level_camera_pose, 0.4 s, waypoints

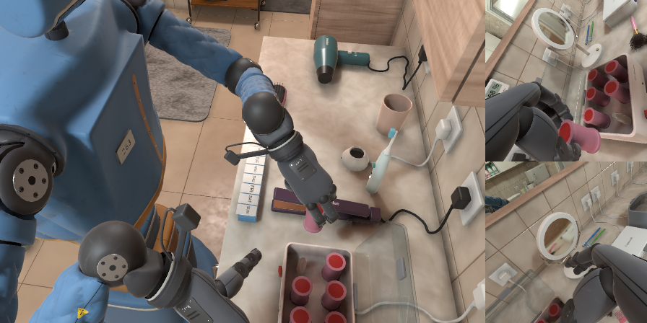R 37 525 193, 68 58 45, 39 24 -89, 96, tips 17 -13 122, 29 106 124, 6 107 125, -18 107 121. L 136 643 408, 33 94 7, -51 11 85, 31, tips 17 -23 123, 26 -70 124, 6 -71 124, -13 -42 57. Camera 1680, 0 77 63, 100 0 0
R509631298568558545539524411096t500500500i500500500m500500500r500500500 L534661352533594507449511585031t500500500i500500500m500500500r500500500

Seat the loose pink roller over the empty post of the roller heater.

L530666338533594507449512585017t501487497i500505499m500507498
